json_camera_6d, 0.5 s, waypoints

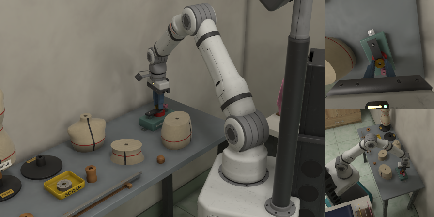R -18 -16 2022, 2 89 45, -51 -37 77, 27. Base. Camera 984, -2 -89 -45
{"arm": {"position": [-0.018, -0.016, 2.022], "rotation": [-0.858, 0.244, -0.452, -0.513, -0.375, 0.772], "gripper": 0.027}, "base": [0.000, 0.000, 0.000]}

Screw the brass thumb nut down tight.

{"arm": {"position": [-0.017, -0.016, 2.023], "rotation": [-0.949, -0.121, 0.291, 0.314, -0.429, 0.847], "gripper": 0.000}, "base": [0.000, 0.000, 0.000]}
